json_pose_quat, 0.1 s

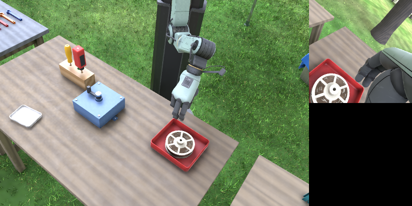R 540 130 186, 0 1 -100, 94 -34 0, 50, tips 20 22 148, 31 91 150, 8 91 150, -14 49 79. Camera 1288 113 1021, -67 -10 -74, -22 97 7
{"arm": {"position": [0.540, 0.130, 0.186], "rotation": [0.003, -0.817, -0.576, -0.001], "gripper": 0.050, "thumb": [0.020, 0.022, 0.148], "index": [0.031, 0.091, 0.150], "middle": [0.008, 0.091, 0.150], "ring": [-0.014, 0.049, 0.079]}}

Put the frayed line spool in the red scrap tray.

{"done": true}
